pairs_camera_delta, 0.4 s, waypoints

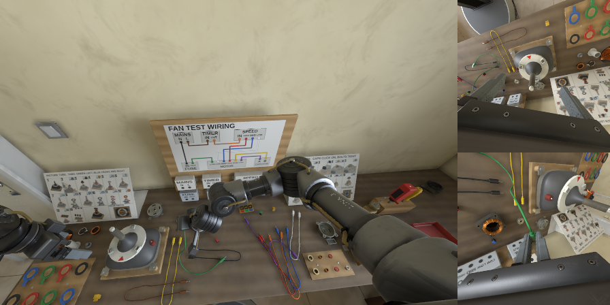R -184 291 621, -57 42 71, -81 -14 -57, 11. L -468 277 459, 9 61 79, -91 -27 31, 110. Base. Camera 865, 0 -75 -67

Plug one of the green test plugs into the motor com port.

R: position x=+81 y=+6 z=+148 rotation rx=+13.4 ry=+25.9 rz=-3.9 grip=-11 | L: position x=+0 y=+0 z=+0 | base forward=+0 left=+0 turn_left=+0.0
